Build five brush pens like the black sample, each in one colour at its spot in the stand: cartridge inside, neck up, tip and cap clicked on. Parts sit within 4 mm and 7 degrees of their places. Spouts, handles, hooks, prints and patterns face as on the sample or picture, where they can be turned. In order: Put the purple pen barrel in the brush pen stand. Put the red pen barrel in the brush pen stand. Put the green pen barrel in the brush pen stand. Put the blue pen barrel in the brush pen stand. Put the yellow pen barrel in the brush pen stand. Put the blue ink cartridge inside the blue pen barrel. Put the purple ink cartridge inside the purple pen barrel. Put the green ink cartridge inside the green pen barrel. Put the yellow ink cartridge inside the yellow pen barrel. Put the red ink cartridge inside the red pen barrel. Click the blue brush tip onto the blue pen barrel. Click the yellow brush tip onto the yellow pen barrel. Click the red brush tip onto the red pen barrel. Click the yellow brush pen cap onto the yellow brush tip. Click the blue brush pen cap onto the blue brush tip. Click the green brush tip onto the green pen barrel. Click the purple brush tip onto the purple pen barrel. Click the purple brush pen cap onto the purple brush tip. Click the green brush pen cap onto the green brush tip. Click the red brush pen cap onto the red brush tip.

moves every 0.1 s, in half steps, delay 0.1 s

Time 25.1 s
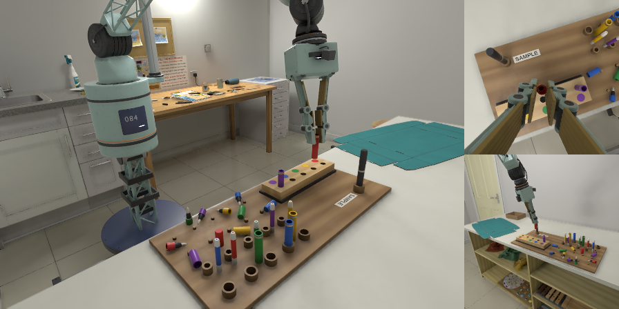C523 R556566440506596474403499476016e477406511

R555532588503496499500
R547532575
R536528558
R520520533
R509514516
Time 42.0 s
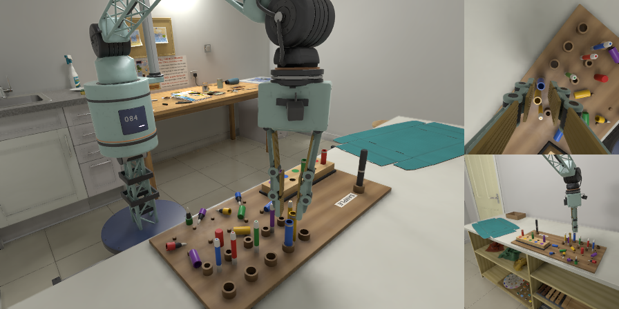C523 R524578372497600492406500534027e460448465

R502528501
R502546501
R503552499
R501540498
R500522500
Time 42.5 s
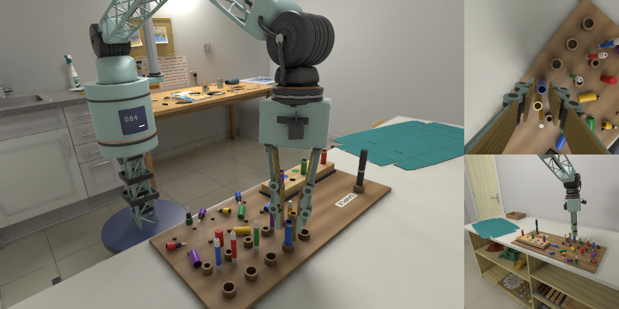C523 R524587372497600492406500534027e461453464

R499508502
hold
hold
hold
R500498500500500500486
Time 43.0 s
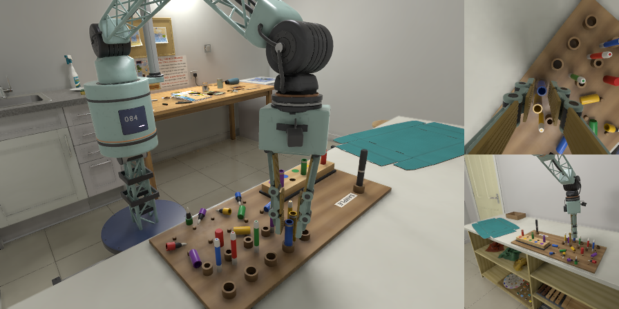C523 R524589373497600492406500534027e461454464

hold
hold
hold
hold
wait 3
R500488500
